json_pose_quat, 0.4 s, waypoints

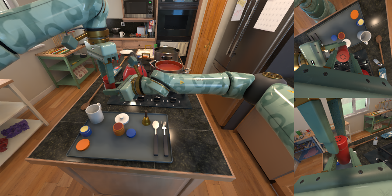R 521 67 256, 46 84 -30, 88 -48 1, 37. L 519 65 309, 0 0 -100, 80 60 0, 37. Base. Head -10 39. Camera 140 -15 503, 76 -13 -63, -17 -98 0
{"right": {"position": [0.521, 0.067, 0.256], "rotation": [0.300, -0.692, -0.414, -0.509], "gripper": 0.037}, "left": {"position": [0.519, 0.065, 0.309], "rotation": [0.002, -0.448, -0.894, -0.001], "gripper": 0.037}, "base": [0.000, 0.000, 0.000], "head": [-0.174, 0.681]}

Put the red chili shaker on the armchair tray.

{"right": {"position": [0.519, 0.069, 0.257], "rotation": [0.306, -0.687, -0.423, -0.505], "gripper": 0.063}, "left": {"position": [0.519, 0.065, 0.307], "rotation": [0.001, -0.458, -0.889, -0.002], "gripper": 0.000}}
